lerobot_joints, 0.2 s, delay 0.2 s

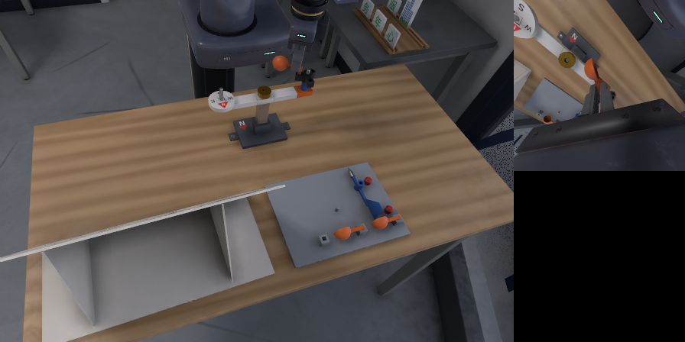R joints -15 16 115 1 49 134, 353 80 191, -2 1 -100, -87 50 2, 7. Torso joints 526. Base. Camera 909 -227 665, -53 23 -82, 31 95 7
{"j1.pos": -14.6, "j2.pos": 16.4, "j3.pos": 115.0, "j4.pos": 0.9, "j5.pos": 49.4, "j6.pos": 133.7, "grip.pos": 6, "t1.pos": 526.3, "forward.pos": 0.0, "left.pos": 0.0, "turn_left.pos": 0.0}

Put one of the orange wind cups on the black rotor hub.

{"j1.pos": -14.5, "j2.pos": 17.7, "j3.pos": 115.7, "j4.pos": 0.9, "j5.pos": 47.3, "j6.pos": 133.5, "grip.pos": 0, "t1.pos": 526.3, "forward.pos": 0.1, "left.pos": 0.0, "turn_left.pos": 0.0}
